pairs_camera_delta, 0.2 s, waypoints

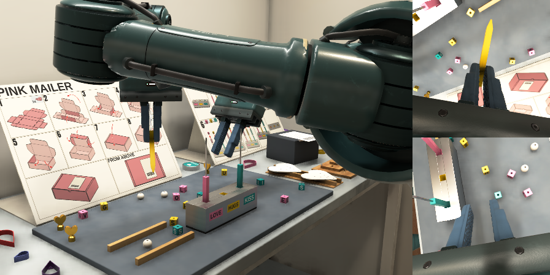R 36 27 997, -36 90 -24, -77 -14 62, 25. L -104 -5 862, -3 92 39, -99 3 -15, 8. Base. Camera 370, 1 -98 -22

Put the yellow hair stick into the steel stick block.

R: position x=+0 y=+0 z=+0 | L: position x=+23 y=-9 z=-1 rotation rx=+6.5 ry=-6.1 rz=-0.3 grip=-3 | base forward=+0 left=+0 turn_left=+0.0
